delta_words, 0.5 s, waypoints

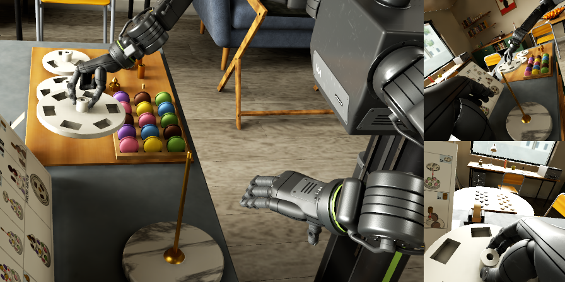R -184 662 1044, -14 86 -49, -98 -4 20, 18, tips 12 24 104, 20 55 105, 5 55 105, -8 34 50, -18 34 44. L 174 506 574, -4 93 36, 78 25 -57, 81, tips 13 10 103, 18 -89 104, 3 -90 105, -11 -90 102, -24 -88 86. Base. Camera 804, 8 57 82, 99 -14 0

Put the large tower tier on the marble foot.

R right 71 up 84 near 94 tipnear 1 ccw 15 tipleft 1 close 15t503514496i499493498m500493497r500501498l500500499 L right 0 B500500500
